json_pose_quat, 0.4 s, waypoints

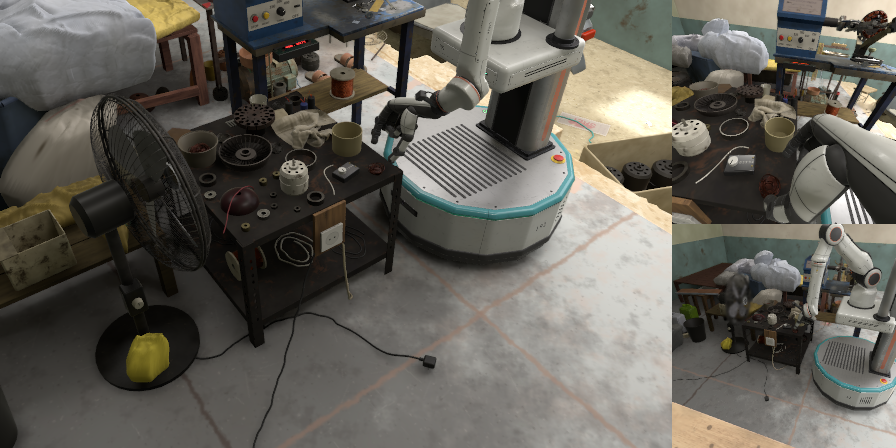R 457 56 487, 46 -6 -89, -12 -99 0, 47, tips 22 19 176, 22 114 178, 9 62 105, -14 57 94, -30 55 85. Camera 1324 1106 1447, -41 -61 -68, -84 55 1
{"arm": {"position": [0.457, 0.056, 0.487], "rotation": [0.016, 0.969, -0.059, 0.239], "gripper": 0.047, "thumb": [0.022, 0.019, 0.176], "index": [0.022, 0.114, 0.178], "middle": [0.009, 0.062, 0.105], "ring": [-0.014, 0.057, 0.094], "little": [-0.030, 0.055, 0.085]}}

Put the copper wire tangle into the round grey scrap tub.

{"arm": {"position": [0.465, 0.053, 0.456], "rotation": [0.016, 0.969, -0.060, 0.239], "thumb": [0.022, 0.019, 0.177], "little": [-0.029, 0.055, 0.085]}}
